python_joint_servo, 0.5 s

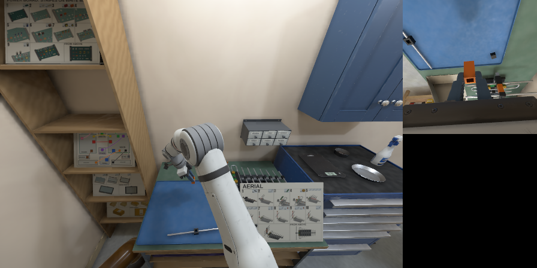R joints -30 40 93 -26 65 -45, 561 191 996, 0 -46 -89, 100 0 -1, 19. Torso joints 564. Base. Camera 14 148 1619, 86 -2 -51, -2 -100 0
arm.servo_j([-0.531, 0.692, 1.627, -0.456, 1.127, -0.782])
arm.gripper.move(0.019)
torso.move(0.564)
base.move(0.000, 0.000, 0.000)

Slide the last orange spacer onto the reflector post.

arm.servo_j([-0.288, 0.648, 1.564, -0.518, 1.135, -1.017])
arm.gripper.move(0.000)
